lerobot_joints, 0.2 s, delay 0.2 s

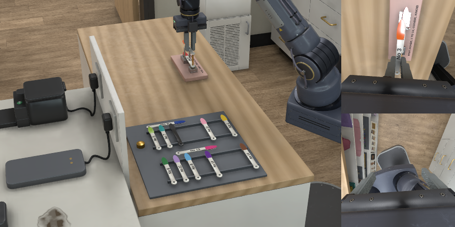R joints -30 -13 4 114 -16 90 53, 251 -170 281, 0 0 -100, -31 -95 0, 110. L joints -5 37 -4 79 -20 67 -23, 545 230 117, 0 0 -100, -55 -84 0, 11. Torso joints 495. Base. Camera -666 1672 1000, 57 -63 -53, -75 -66 -2
{"right_j1.pos": -30.3, "right_j2.pos": -12.9, "right_j3.pos": 3.6, "right_j4.pos": 113.9, "right_j5.pos": -15.6, "right_j6.pos": 90.3, "right_j7.pos": 53.0, "right_grip.pos": 100, "left_j1.pos": -5.0, "left_j2.pos": 36.8, "left_j3.pos": -4.1, "left_j4.pos": 78.7, "left_j5.pos": -19.5, "left_j6.pos": 66.5, "left_j7.pos": -23.4, "left_grip.pos": 10, "t1.pos": 495.0, "forward.pos": 0.0, "left.pos": 0.0, "turn_left.pos": 0.0}

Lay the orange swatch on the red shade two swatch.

{"right_j1.pos": -30.3, "right_j2.pos": -12.9, "right_j3.pos": 3.6, "right_j4.pos": 113.9, "right_j5.pos": -15.6, "right_j6.pos": 90.3, "right_j7.pos": 53.0, "right_grip.pos": 100, "left_j1.pos": -6.8, "left_j2.pos": 41.6, "left_j3.pos": -3.7, "left_j4.pos": 74.2, "left_j5.pos": -19.3, "left_j6.pos": 66.9, "left_j7.pos": -21.2, "left_grip.pos": 7, "t1.pos": 495.0, "forward.pos": 0.0, "left.pos": 0.0, "turn_left.pos": 0.0}
